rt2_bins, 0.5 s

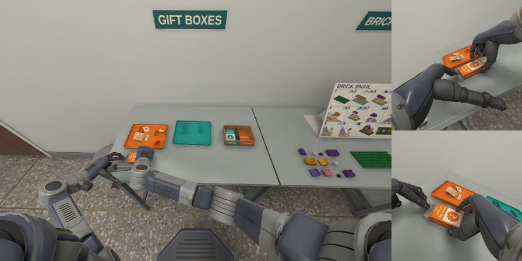R 476 277 23, 26 34 -90, 96 0 28, 29, tips 16 17 124, 16 77 125, 6 45 63, -10 43 56, -22 42 51. L 422 375 15, 26 -39 -88, -95 7 -31, 96, tips 87 23 93, 22 -99 126, 4 -106 125, -9 -37 59, -21 -38 54. Base. Head 0 49. Camera 110 2 649, 66 0 -75, 0 -100 0

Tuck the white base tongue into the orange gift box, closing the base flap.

0 128 128 128 128 128 128 216 128 128 128 128 128 128 128 128 128 128 128 128 128 128 128 127 136 128 139 129 132 0 128 128 128 128 127 128 128 128 128 128 128 128 128 128 128 128 128 128 128 128
